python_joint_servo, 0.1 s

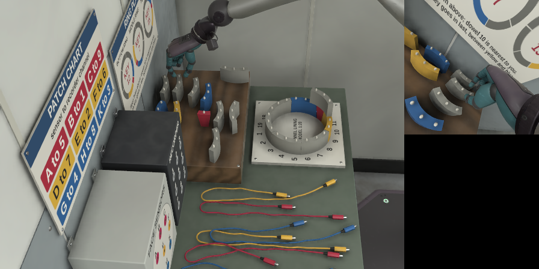R joints 28 69 34 51 -20 25 -19, 809 -117 75, 12 2 -99, 98 15 12, 11, tips 15 28 124, 15 64 125, 7 44 74, -10 41 65, -21 39 59. Torso joints 704. Base. Camera 522 1101 1064, 13 -69 -71, -99 -12 -7
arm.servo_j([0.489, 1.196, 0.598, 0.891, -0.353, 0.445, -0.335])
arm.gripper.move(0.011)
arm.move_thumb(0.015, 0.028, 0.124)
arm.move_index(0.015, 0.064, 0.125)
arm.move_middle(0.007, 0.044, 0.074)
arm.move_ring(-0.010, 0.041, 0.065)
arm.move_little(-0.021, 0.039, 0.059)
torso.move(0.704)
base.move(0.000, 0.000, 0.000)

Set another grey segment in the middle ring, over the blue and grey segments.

arm.servo_j([0.485, 1.230, 0.594, 0.882, -0.356, 0.421, -0.344])
arm.gripper.move(0.010)
arm.move_thumb(0.015, 0.029, 0.124)
arm.move_middle(0.006, 0.044, 0.074)
arm.move_ring(-0.010, 0.041, 0.066)
arm.move_little(-0.021, 0.040, 0.059)
